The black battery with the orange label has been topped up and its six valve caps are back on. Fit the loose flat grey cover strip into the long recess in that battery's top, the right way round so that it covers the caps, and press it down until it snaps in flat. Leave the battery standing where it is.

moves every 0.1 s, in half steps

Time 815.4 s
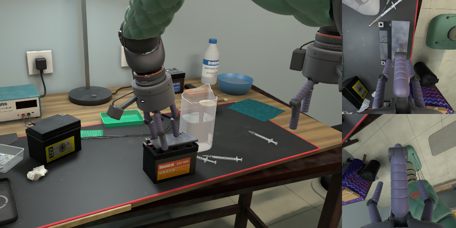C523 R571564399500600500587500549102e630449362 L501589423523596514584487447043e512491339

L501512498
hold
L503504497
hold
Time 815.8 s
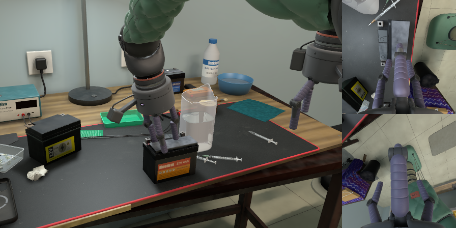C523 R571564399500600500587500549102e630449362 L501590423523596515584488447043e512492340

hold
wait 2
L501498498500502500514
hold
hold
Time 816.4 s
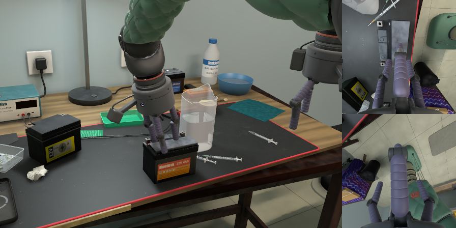C523 R571564399500600500587500549102e630449362 L501590423523596515584488447044e512492340

L502498499500500500500
hold
hold
L501496498
L501486498
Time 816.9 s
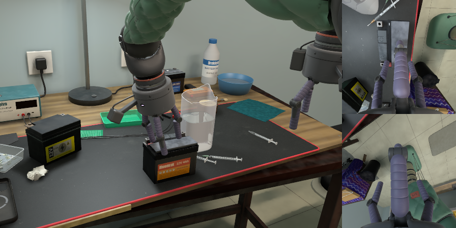C523 R571564399500600500587500549102e630449362 L501590423523596514584488447057e512493340

L502478499499500502500
L511478503492500512500
L522488509484500526460
L531498515476500537460
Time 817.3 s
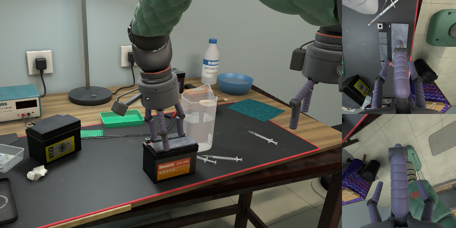C523 R571564399500600500587500549102e630449362 L502588424516598510585491447057e515491341

L532502518475500541460
L523502513482500532500
L513500506490500520460
L504498499498500508462
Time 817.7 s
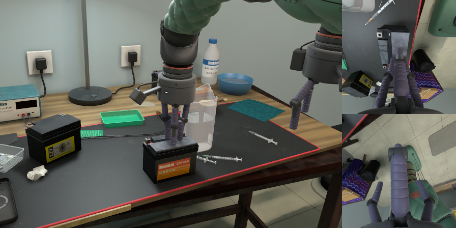C523 R572564400500600500587500549102e630449362 L506589426500600500585500448012e523494347

L503496497499500502500
hold
hold
hold
hold
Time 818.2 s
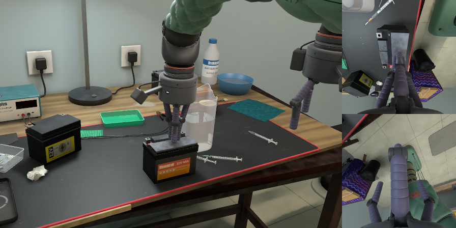C523 R572564399500600500587500549102e630449362 L506589426500600500585500448002e524494347

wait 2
L499508498
L499518498
L501530498
L501536498
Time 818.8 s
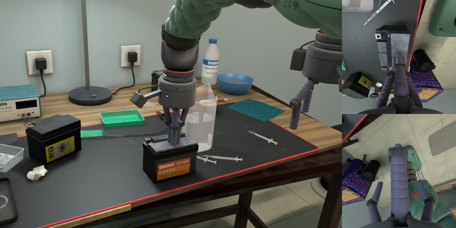C523 R572564399500600500587500549102e630449362 L506591426500600500585500448002e524495347

L501544498
L501554496
L501558496
hold
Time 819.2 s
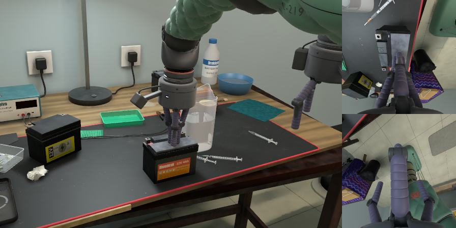C523 R572564399500600500587500549102e629449362 L506591426500600501585500448002e524497348

hold
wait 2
L501564496
L501572496
hold
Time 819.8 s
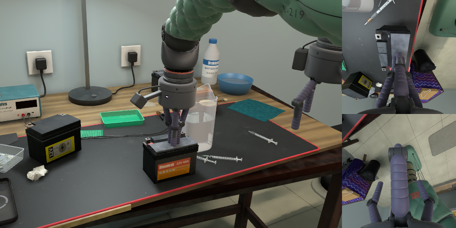C523 R572564399500600500587500549102e629449363 L506591426500600501585500448002e524498348

hold
hold
L496504505
hold
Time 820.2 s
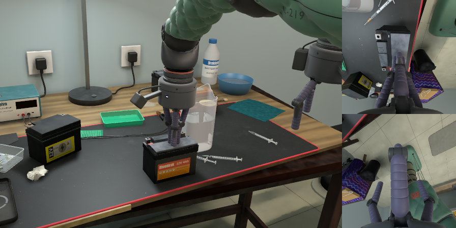C523 R572564399500600500587500549102e629449363 L506591426500600500585500448002e524498348

L496504505500500500500
hold
R501496496
L499502496
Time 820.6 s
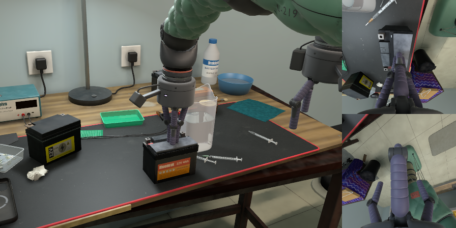C523 R571564400500600500587500549102e629449362 L505591428500600500585500448002e524497348

L501492496
L502476494
L504440487
L507406477500500500540
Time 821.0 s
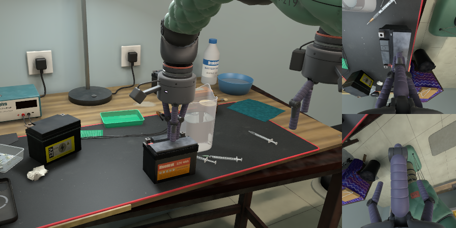C523 R571564400500600500587500549102e630449362 L506587427500600500585500448002e524494347

L515390456500500500540
L522394442500500500540
L523416438500500500540
L520440446500500500540
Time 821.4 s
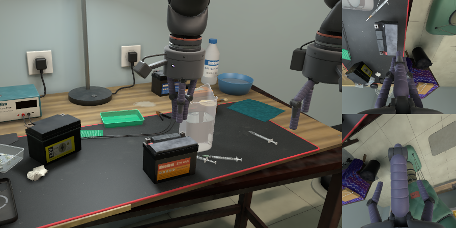C523 R572564399500600500587500549102e630449362 L508572419500600501585501448017e523478340

L513466462498500499540
L508482479498500499540
L503492490498500499540
L502496494501500498540
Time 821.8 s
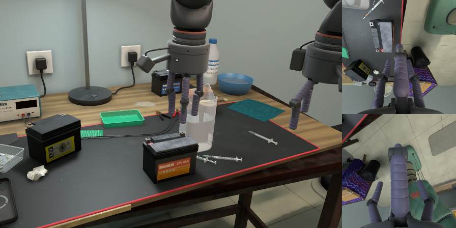C523 R571564400500600500587500549102e630449362 L510569416500600500585500448044e523472336

L501498496501500498540
L501496496500500500540
L501496498500500500536
hold
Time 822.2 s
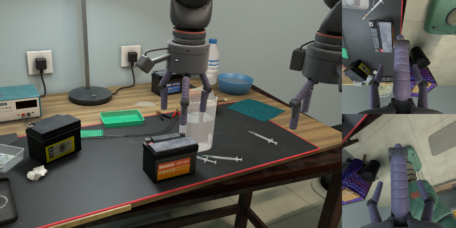C523 R571564400500600500587500549102e630449362 L510569415500600500585500448085e523472336

hold
L501498498
hold
hold
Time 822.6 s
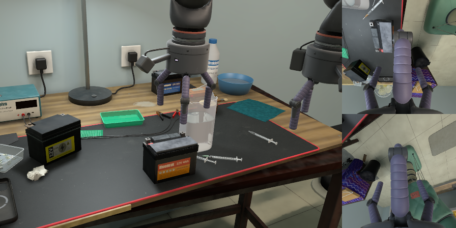C523 R571564400500600500587500549102e630449362 L510569416500600500585500448102e523472336

hold
hold
hold
hold
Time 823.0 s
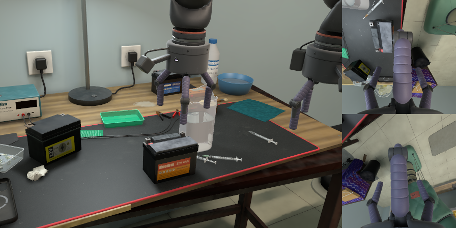C523 R571564400500600500587500549102e630449362 L510569416500600500585500448102e523472336

hold
hold
hold
hold
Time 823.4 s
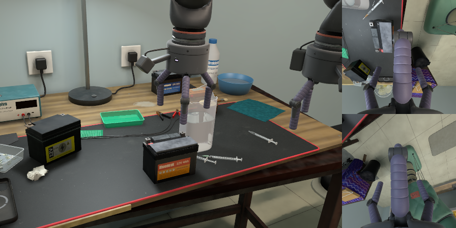C523 R571564400500600500587500549102e630449362 L510569416500600500585500448102e523472336

done
